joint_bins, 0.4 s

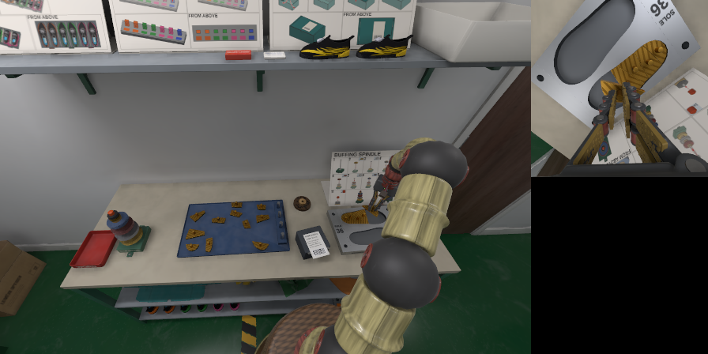R joints 49 36 22 73 1 49 3, 479 -514 128, 0 2 -100, 79 61 1, 10. Torso joints 257. Base. Camera 55 160 951, 67 -21 -72, -30 -95 0

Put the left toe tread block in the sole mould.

141 159 120 97 129 137 169 13 128 128 128 128
